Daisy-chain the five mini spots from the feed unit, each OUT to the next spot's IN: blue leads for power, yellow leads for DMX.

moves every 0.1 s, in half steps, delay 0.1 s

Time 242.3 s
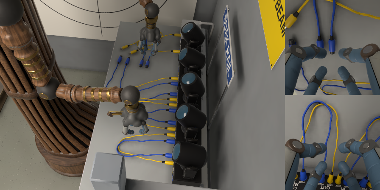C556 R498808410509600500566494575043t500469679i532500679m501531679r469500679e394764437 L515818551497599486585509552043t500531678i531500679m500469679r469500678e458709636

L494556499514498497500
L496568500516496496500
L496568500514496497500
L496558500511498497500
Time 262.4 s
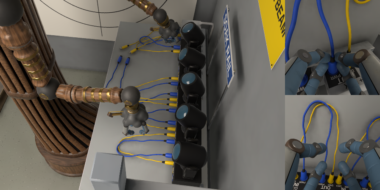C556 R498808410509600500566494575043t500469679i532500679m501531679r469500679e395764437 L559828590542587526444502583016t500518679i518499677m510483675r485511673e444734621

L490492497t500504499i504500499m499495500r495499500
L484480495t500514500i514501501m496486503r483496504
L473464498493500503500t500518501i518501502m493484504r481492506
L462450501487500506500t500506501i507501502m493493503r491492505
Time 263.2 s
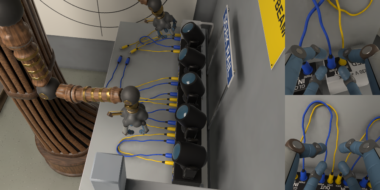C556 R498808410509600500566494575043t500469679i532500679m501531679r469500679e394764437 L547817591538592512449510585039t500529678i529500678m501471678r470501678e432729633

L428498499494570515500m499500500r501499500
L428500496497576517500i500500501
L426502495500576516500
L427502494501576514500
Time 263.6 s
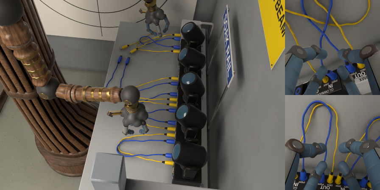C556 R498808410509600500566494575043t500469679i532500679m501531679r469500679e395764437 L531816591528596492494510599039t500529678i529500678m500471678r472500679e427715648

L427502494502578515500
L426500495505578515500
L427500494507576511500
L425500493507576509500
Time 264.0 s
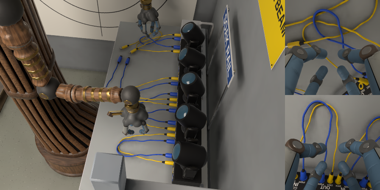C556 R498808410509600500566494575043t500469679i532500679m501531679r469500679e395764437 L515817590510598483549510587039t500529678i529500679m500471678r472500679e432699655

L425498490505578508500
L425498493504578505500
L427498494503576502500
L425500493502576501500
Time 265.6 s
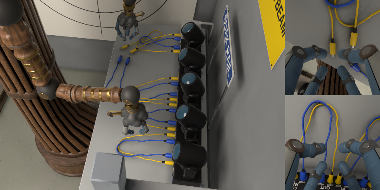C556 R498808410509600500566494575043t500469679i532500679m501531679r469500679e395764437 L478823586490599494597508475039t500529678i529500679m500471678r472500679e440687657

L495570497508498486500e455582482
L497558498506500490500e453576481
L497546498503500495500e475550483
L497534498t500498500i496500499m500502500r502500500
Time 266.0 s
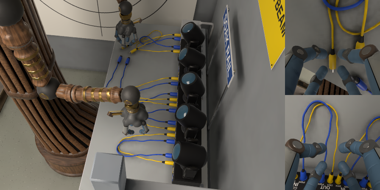C556 R498808410509600500566494575043t500469679i532500679m501531679r469500679e395764437 L478838586499600499597500476039t500529678i529500679m500471678r472500679e432702654

L498522496t500496500i495500499m500504500r504500500
L499512497i495500499r504500500
Lt500496500i496500500m500504500r504500500
Lt500496501i496500501m500499501r499500501
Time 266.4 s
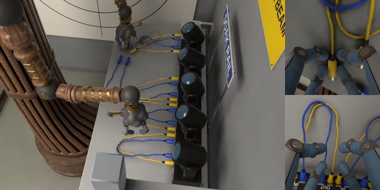C556 R498808410509600500566494575043t500469679i532500679m501531679r469500679e395764437 L478843586500600499597500477032t500526678i524500678m500474678r474500678e432706652

hold
Lt500496500i496500500
Lt500495500i495500500r499500500
Lt500495500m500499500
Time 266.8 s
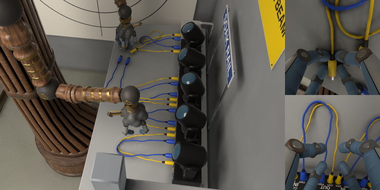C556 R498808410509600500566494575043t500469679i532500679m501531679r469500679e395764437 L478843586500600499597500477028t500521679i520500679m500474679r475500679e432706652

Lt500499500i500501500m500501500r501500500
Lt500498498i495501497m500507497r508500497
Lt500495496i490502494m500513494r512500494
Lt500491495i486501492m500515493r514499493
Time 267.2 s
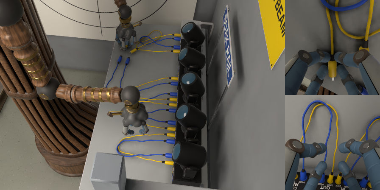C556 R498808410509600500566494575043t500469679i532500679m501531679r469500679e395764437 L478843586500600500597500477025t500519679i518499679m500474679r475500679e432706652

hold
L496502500m499511495
L496492500t500493496
L497478498500498500500
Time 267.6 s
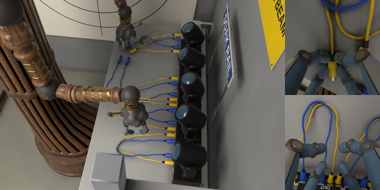C556 R498808410509600500566494575043t500469679i532500679m501531679r469500679e395764437 L478843586500600499597499477020t500517677i517499677m501478677r477501677e432706652

L506454494500490500500
L518438490500478500500e492486509
L536434479499458502500e487504502
L551436470497440501500i487503493m498511494r511497495e486524492
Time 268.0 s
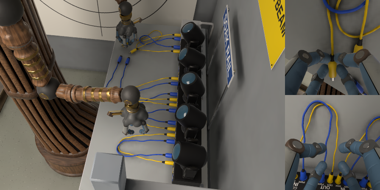C556 R498808410509600500566494575043t500469679i532500679m501531679r469500679e395764437 L480835585501600499599499485020t500517677i517499677m501478677r478501677e430703654

L560440466496430500500e487538483
L564450466497424498500e488548474
L564464463496424495500e489560463
L563478465497424493500
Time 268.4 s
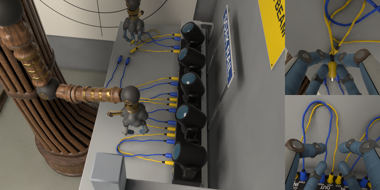C556 R498808410509600500566494575043t500469679i532500679m501531679r469500679e395764437 L493822579501600497593500536020t500517677i517499677m501478677r477501678e427710651

L563490465498424492500
L564496463499424490500i488504493m497510495r511496495
L564500463500424488500e499576427
L564500463504426486500e503576420
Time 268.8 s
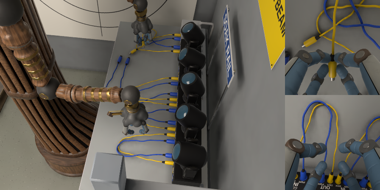C556 R498808410509600500566494575043t500469679i532500679m501531679r469500679e395764437 L508819571508600497557498582020t500517677i517499677m501478677r477501678e426725640

L563500461506426485500
L563500461509426485500
L560502461511428486500
L557504462513432487500
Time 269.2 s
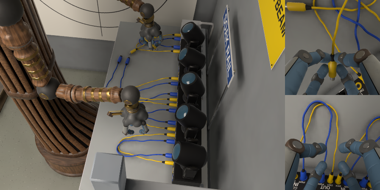C556 R498808410509600500566494575043t500469679i532500679m501531679r469500679e395764437 L523819564516598508503492600020t500517677i517499677m501478677r477501678e429741621

L552512468513442487500e542538399
L544520473513452489500e540526410
L538524476512456491500e556504433
L539526477511464493500e568488452
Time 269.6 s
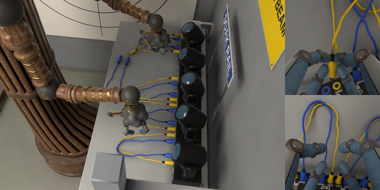C556 R498808410509600500566494575043t500469679i532500679m501531679r469500679e395764437 L535822558515596523457485589020t500517677i517499677m501478677r477501678e438749600

L543530482509474493500e567484458
L534526485505484496500t501492496i488505493m496510495
L520516493
L510506499499500497500
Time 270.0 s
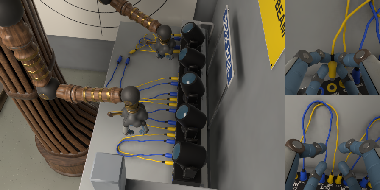C556 R498808410509600500566494575043t500469679i532500679m501531679r469500679e395764437 L543829555512594533438481576020t500517677i517500677m501478677r477501678e451746591

hold
Lt501492495r511495494
Lt501492495
Lt501492495m495510495
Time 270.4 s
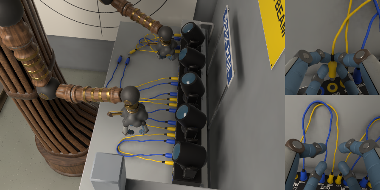C556 R498808410509600500566494575043t500469679i532500679m501531679r469500679e394764437 L545830554513594533437482576020t500517678i517500677m501478677r477501678e451746590

Lt501492496
Lt501492496
L499498502t502492496
Lt502492495
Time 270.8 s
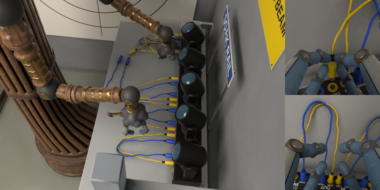C556 R498808410509600500566494575043t500469679i532500679m501531679r469500679e395764437 L545830554513594532438482576020t500517677i517500677m501478677r478501678e451746590

Lt502492495
Lt502492495
Lt502492496
L500498500t502492496
L509498496500498496500t502492496i488505493
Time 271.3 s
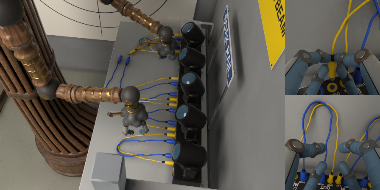C556 R498808410509600500566494575043t500469679i532500679m501531679r469500679e395764437 L545830555513594532438482576020t500517677i517500677m501478677r478501678e451746590

L517498494498498492500t502492496
L521500496498498492500t502492496m494509496
L518500497t502492495
L514498497t502492495i488506493
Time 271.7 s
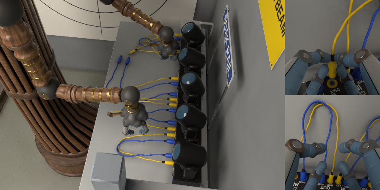C556 R498808410509600500566494575043t500469679i532500679m501531679r469500679e395764437 L549830554516593532436485575020t500517678i517500677m501478677r478501678e453745590

L511496497t502492495
L510496499t502492496
L509498501t502492496m494510495
L507498500t502492496
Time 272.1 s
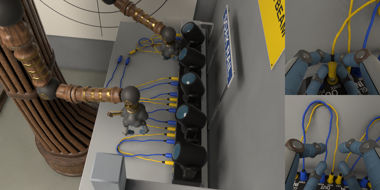C556 R498808410509600500566494575043t500469679i532500679m501531679r469500679e394764437 L552830553516593532436486575020t500517677i517500677m501478677r477501678e456744588

L507498500t502492495
Lt502491495
L504498500500498500500t502491496i487505493m492508496
Lt502491496
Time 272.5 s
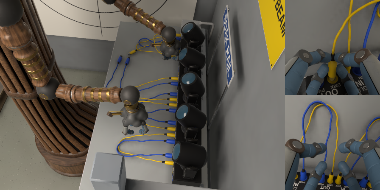C556 R498808410509600500566494575043t500469679i532500679m501531679r469500679e395764437 L553830553518593532437486576020t500518677i517501677m502479677r478501677e456744588

Lt502491495
L504498500501498498500t502487492i481504489m492514492r516495491
L503498502500500488500t502477485i468504477m493528482r530495481
L502498501498504480500t502470477i458503465m493538470r541496469
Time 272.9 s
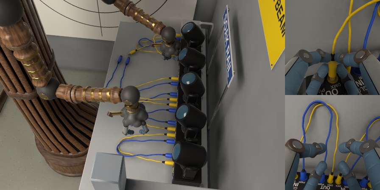C556 R498808410509600500566494575043t500469679i532500679m501531679r469500679e395764437 L553830553519593531437487577019t500518678i517501678m502479677r478501677e455744589

L500498500498506476500t502470478i458504465m493538470
L498496499499508474500t503471478r539494470e453518516
L501490498499508474500t503472479i458505465m493538470r536492473
L505488499497508477500t503472479i458506465r531489476
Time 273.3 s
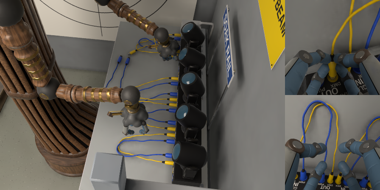C556 R498808410509600500566494575043t500469679i532500679m501531679r469500679e395764437 L553831553535589529440498580015t500516676i516499677m502481676r485505674e445749592

L510486499498504485500t503472480i458507465m491534474
L515482498t503472480i458508464r530488476
L516482496t500473481i460502467m495536471r534494472
L521482496
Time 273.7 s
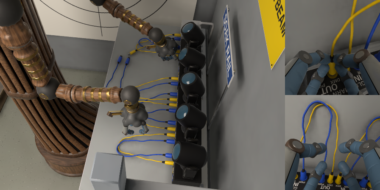C556 R498808410509600500566494575043t500469679i532500679m501531679r469500679e395764437 L554830553543586527442504581012t500515676i515498676m505483675r486506674e439751593

L525482496
L529486499
L528492500
L529492499
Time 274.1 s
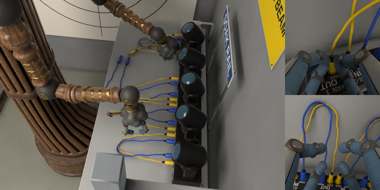C556 R498807410509600500566494575043t500469679i532500679m501531679r469500679e395764437 L555828553543586527442503581009t500515676i516498677m509486674r488508673e442750593

hold
hold
L523494500t500474481i460501468m493531474r530494475
L513496501500502493500t500487492i479501487m496516489r515496489
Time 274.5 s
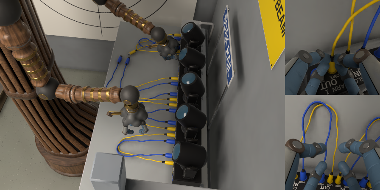C556 R498807411509600500566494575043t500469679i532500679m501531679r469500679e395764436 L556828553542587527442503581009t500515676i516499677m509487674r488509673e443749593

L503498502t500501500i499500500m500499500r500499500
L499498502i501500500r499500500
L495500501t500501499m500498500r498500500
L493500500t500500499i501499499m501497500r498500499
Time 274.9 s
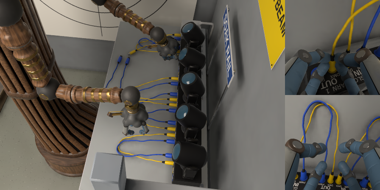C556 R498808410509600500566494575043t500469679i532500679m501531679r469500679e395764436 L556828553544586527442504582013t500518677i518500678m509486674r486508674e441750593

L494498499t500499499i499500499m501500500r500500499
L489492498t500506500i507500500m499493501r494499501
L483482497t500511502i509501501m496490503r490495504
L473464498493500503500t500512502i510501501m493489504r488494504
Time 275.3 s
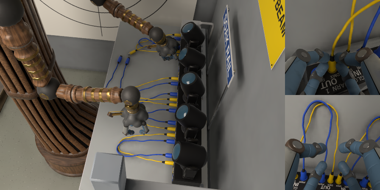C556 R498808410509600500566494575043t500469679i532500679m501531679r469500679e395764437 L555828553545585527443505582017t500519676i520499677m509483674r484508673e439751593

L460452504488502509500t500505502i505501502m493493504r492494504
L451450515482510515500m495496503r495496503e465496540
L447456522480520518500e463488557
L446470528484540519500
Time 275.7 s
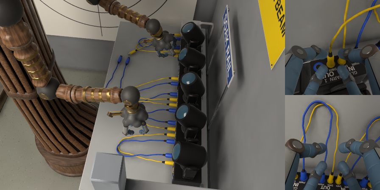C556 R498808410509600501566494575043t500469679i532500679m501531679r469500679e394764437 L547819553541590518445509583037t500529678i529500679m502473678r473501678e431752599

L443488529490558517500m499499500r499499500
L445498530494570518500
L446502528497574517500
L447504527500576516500
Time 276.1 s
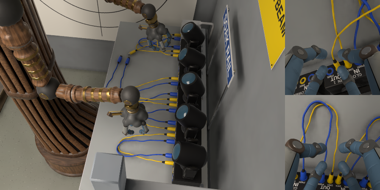C556 R498808410509600500566494575043t500469679i532500679m501531679r469500679e395764437 L535815558532595496480511597038t500529679i529500679m500471679r472500679e424745617

L446502524502576515500
L448502525502576515500
L448502525505576515500e537436552
L448500525506576513500
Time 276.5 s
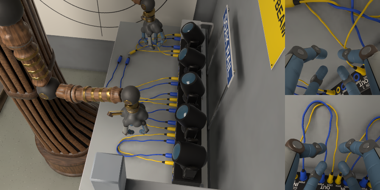C556 R498808410509600500566494575043t500469679i532500679m501531679r469500679e395764437 L524816563518597485529509595038t500529679i529500679m500471679r471500679e428730634

L447500522506576510500
L447498522506576506500
L446498521504576505500
L445498523502576504500
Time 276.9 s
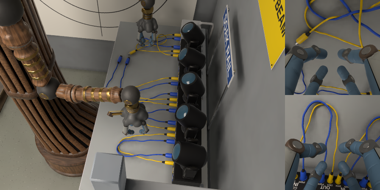C556 R498808410509600500566494575043t500469679i532500679m501531679r469500679e395764437 L511817569500599485580509559038t500529679i529500679m500471679r471500679e434717644

L447500522502574501500
L447504522500572500500
L451506520499568502500
L463506515501552503500
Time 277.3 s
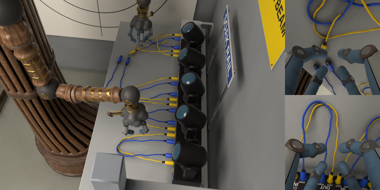C556 R498808410509600500566494575043t500469679i532500679m501531679r469500679e395764437 L499818574492599489599509506038t500529679i529500679m500471679r471500679e438705650

L476504509500532500500
L487502502500516500500
hold
hold
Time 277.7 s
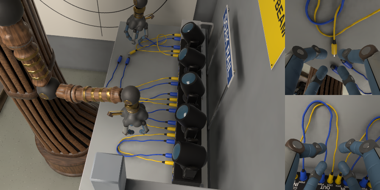C556 R498808410509600500566494575043t500469679i532500679m501531679r469500679e395764437 L493819577489599492597509478038t500529679i529500679m500471679r471500679e440700651

hold
hold
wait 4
L494514494503500495500
L492532490507498488500
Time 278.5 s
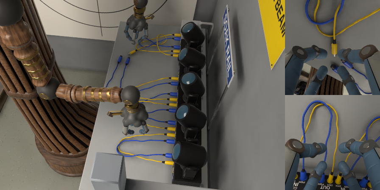C556 R498808410509600500566494575043t500469679i532500679m501531679r469500679e395764437 L493819577488599492597510478038t500529679i529500679m500471679r471500679e441700651

L489554487510498483500e486546480
L489568484513498478500e483556474
L489566487511498481500e487554471
L492556490508498486500e490544473
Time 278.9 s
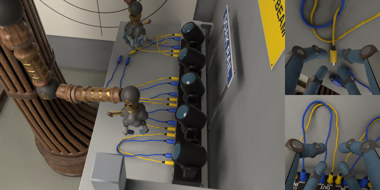C556 R498808410509600500566494575043t500469679i532500679m501531679r469500679e395764437 L492831575500600499598500479038t500529679i529500679m500471679r471500679e438709648

L496546495e496532479
L498534496502500497500t500498500i496500500m500503500r503500500e500522484
L498520499t500495500i495500500m500505500r505500500e502514489
L498510499i494500499m500505500
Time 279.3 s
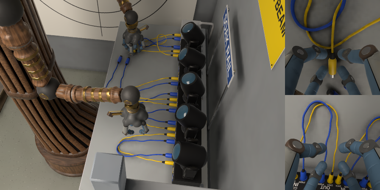C556 R498808410509600500566494575043t500469679i532500679m501531679r469500679e395764437 L492841574506600503598495480038t500528679i528500679m500471679r471500679e436716643

Lt500495500i494500499m500505500r505500500
Lt500495500i494500500m500499500r499500500
Lt500495500m499499500r499500500
Lt500495500i495500500
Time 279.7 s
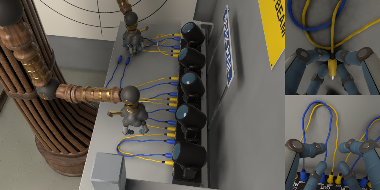C556 R498808410509600500566494575043t500469679i532500679m501531679r469500679e395764437 L492843574506600503598495480027t500522679i521500679m501476679r475501679e436717643

Lt500498500i499500499
Lt500497498i494501497m500506498r506500498
Lt500494496i489501494m500512495r512500495
Lt500491494i485501491m500516492r516500492
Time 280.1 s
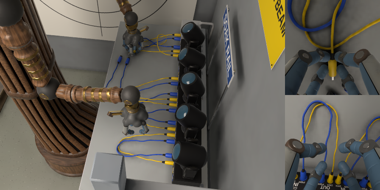C556 R498808410509600500566494575043t500469679i532500679m501531679r469500679e395764437 L492843574506600503598495480025t500519679i519499679m500475679r475500679e436717643

Lm499514493r514499493
L498498499t500494497i488501494m498510495r511498495
L497488498500500500500t500496498i491502496m498507497r508497497
L499474497499498502500r508497496
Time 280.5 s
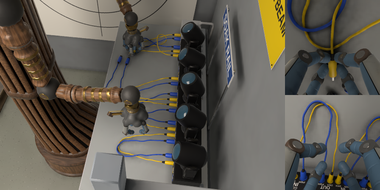C556 R498808410509600500566494575043t500469679i532500679m501531679r469500679e395764437 L492843574506600503598495480020t500518677i517499678m501478677r477502678e436717643

L505454491498490503500
L511438481497478505500
L525434466497458505500i490503495m497508496r509497496e503514488
L537436450497442505500t500494497i488503494m497510495r510497495e502538469
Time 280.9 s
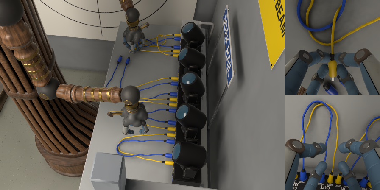C556 R498808410509600500566494575043t500469679i532500679m501531679r469500679e395764437 L493834572504600502599497489021t500518678i518499678m502478678r477501678e437714645

L543444439499430506500t500493496i487503493m497511494r512497494e510552452
L547454437499426506500t500492496m497512494e517556440
L547468437499426506500e520560431
L547482437498424508500r512496494
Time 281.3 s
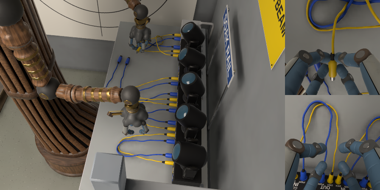C556 R498808410509600500566494575043t500469679i532500679m501531679r469500679e395764437 L503821560498600500592502538021t500518678i517499678m501478677r477501678e438724636

L547492437498424508500
L546496439498426508500
L546498439495426509500
L546500439493426508500
